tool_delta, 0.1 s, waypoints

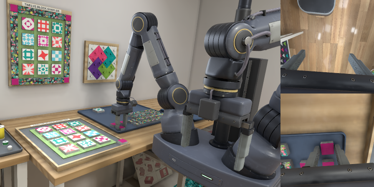R -63 398 1091, 0 100 0, -68 0 -73, 38. L 164 192 425, 0 100 0, 70 0 -71, 110. Base. Camera 421, 2 19 98, 100 -9 0

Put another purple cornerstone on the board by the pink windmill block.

R500500499500500500488 L500500500500500500500 B500500500
